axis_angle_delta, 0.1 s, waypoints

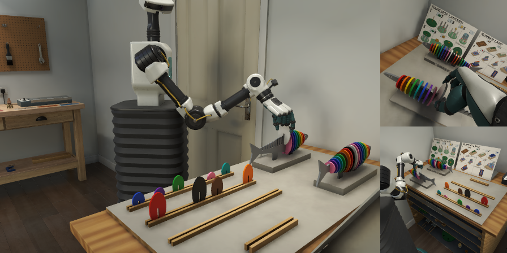R 593 -239 160, 18 15 -97, 71 -70 3, 31, tips 15 15 124, 15 78 126, 6 45 63, -10 42 56, -22 42 51. Base. Camera 351 -1474 439, -12 97 -22, 99 12 -1

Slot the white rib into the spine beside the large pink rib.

position: 0.0 0.0 -0.8; gripper: 1.7; thumb: 0.1 1.3 -0.2; index: 0.1 -1.2 -0.1; middle: 0.0 0.0 0.0; ring: -0.1 -0.1 0.1; little: 0.1 -0.1 0.1
base: 0.0 0.0 0.0
